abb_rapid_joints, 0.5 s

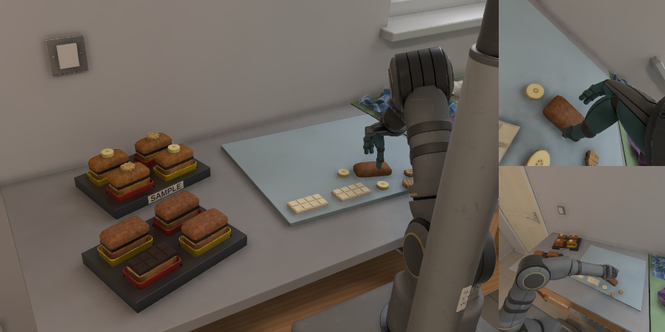R joints 16 36 -24 93 57 26 -60, 528 -274 54, 0 0 -100, 95 -32 0, 58, tips 12 4 104, 17 74 106, 3 75 105. Torso joints 534. Base. Camera -325 532 693, 76 -41 -51, -47 -88 1
MoveAbsJ [16.3,36.3,-23.8,93.2,56.9,25.7,-59.6], vmax, fine, tool0;
g_MoveTo 58.2;
Set_thumb [12.3,3.8,104.4];
Set_index [17.4,74.2,105.6];
Set_middle [3.3,74.9,105.1];
Set_torso [534.1];
Set_base [0.0,0.0,0.0];

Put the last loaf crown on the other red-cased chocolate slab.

MoveAbsJ [19.6,38.8,-19.5,93.8,61.0,22.3,-65.0], vmax, fine, tool0;
g_MoveTo 53.2;
Set_thumb [12.4,8.3,104.4];
Set_index [17.4,72.2,105.6];
Set_middle [3.3,70.9,105.1];
Set_base [0.1,-0.1,0.0];
